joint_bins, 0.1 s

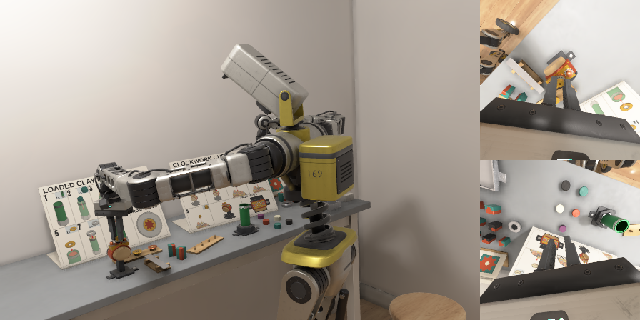R joints 84 81 -77 124 -86 96 35, 340 -331 194, 0 1 -100, -14 99 1, 19. L joints 80 48 -79 76 83 -91 -45, 527 315 130, 0 0 -100, 95 31 0, 13. Torso joints 466. Base. Camera -629 1310 645, 54 -82 -20, -84 -54 -8

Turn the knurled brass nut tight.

128 128 128 128 128 128 128 43 128 127 128 127 128 127 88 0 128 128 128 128
